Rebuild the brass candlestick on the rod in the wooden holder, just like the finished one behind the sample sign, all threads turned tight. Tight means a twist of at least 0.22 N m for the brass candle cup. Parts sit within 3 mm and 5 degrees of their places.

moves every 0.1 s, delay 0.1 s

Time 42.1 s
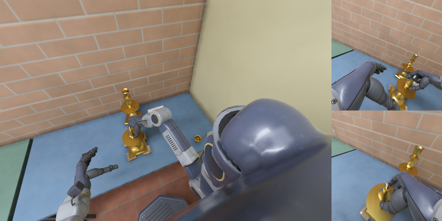C550 R457653338463589473441500581021t514521624i515571625m507545563r490543556l478542551e536639274 L439635298543555572583506445096t515512623i521394624m504394625r487393622l472396602e463628174

Rt502519496
hold
hold
Rt501515497i502485497e497500497
Rt500506499i501494499
Rt499500500i500501500
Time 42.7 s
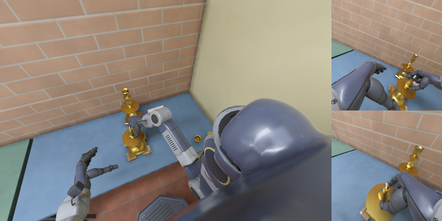C550 R457653337463589473441500581022t515521624i515571625m507545563r490543556l478542551e536639274 L439635298543555572583506445096t515512623i521394624m504394625r487393622l472396602e463628174

R502499500500501500500t500498500i500502500
R508495505t500497500i500503500
R516490510500501500500t500496500i500503500
R527487514500504500500t500490500i500511500m500499505r500499502l500499501
R535489514500508500500i500511500m500500506r500498506l501498505
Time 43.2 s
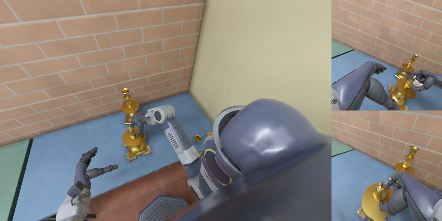C550 R464650342462589474444500583030t515515624i515577625m507544564r490543556l478541551e535639274 L439635298543555572583506445096t515512623i521394624m504394625r487393622l472396602e463628174

R537496508500512500500t500493500i500508500m500500506r500498505l500499504
R536504502500516500500m500500506r500497504l500499503
R535507499500518500500m500499505r500499505l500500502
R534507499500519500500
R534508499500519500500m500500502l501500502
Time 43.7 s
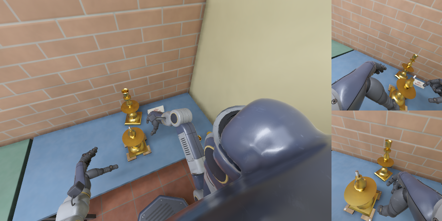C550 R482651344457589485468500595041t515508624i515585625m507544573r490540563l478540556e538638263 L439635298543555572583506445096t515512623i521394624m504394625r487393622l472396602e462628174

R534508499500518500500r500500502
R533508499501518500500r500500501l500500502
R534508499500518500500
R534507499500518500500l500500502
R533508499500518499500
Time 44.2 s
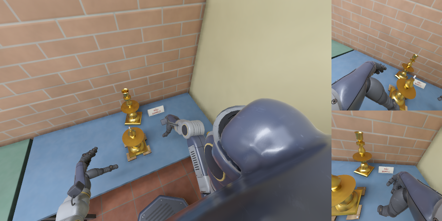C550 R500655345454589501502500600041t515508624i515585625m507544574r490540566l478540558e541633246 L439635298543555572583506445096t515512623i521394624m504394625r487393622l472396602e462628174

R533508499500518499500
R533508499500519500500e503490482
R533508499500519500500e509491485
R533508499500518500500e506492488
R533508500500518500500e503493490
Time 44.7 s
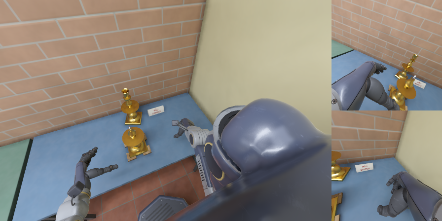C550 R519660345457589517537500593041t515508624i515585625m507544574r490540566l478540560e542627236 L439635298543555572583506445096t515512623i521394624m504394625r487393622l472396602e462628174

R533508499500519499500e504494492
R533508499500518499500e502496494
R533508500500518500500e500498496
R532508500500519500500e501499498
R532508500500519500500e499500500
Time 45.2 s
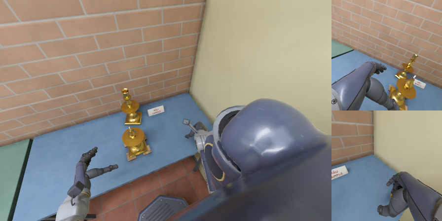C550 R537664346466589531567500574041t515508624i515585625m507544574r490540566l478540560e543625232 L439634298543555572583506445096t515512623i521394624m504394625r487393622l472396602e462628174

R532508500500518500500e499502502
R533508500500518499500e501503504
R532507500500518499500e499504506
R532507500500519500500e496506508
R533508500500519500500e492508510
